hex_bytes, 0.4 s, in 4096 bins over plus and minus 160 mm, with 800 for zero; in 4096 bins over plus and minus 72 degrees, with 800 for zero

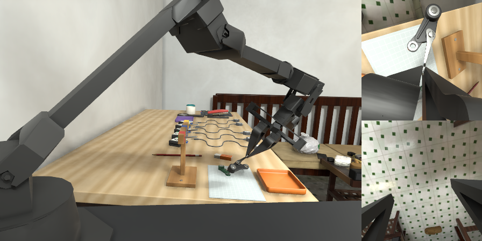R 719 26 671, -4 100 5, -100 -4 -1, 66. L 171 181 560, -56 82 8, -65 -50 56, 1. Camera 278, 0 18 98, 100 -2 0

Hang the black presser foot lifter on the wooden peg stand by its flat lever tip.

8008008008008008000009509137287567E9428FFF
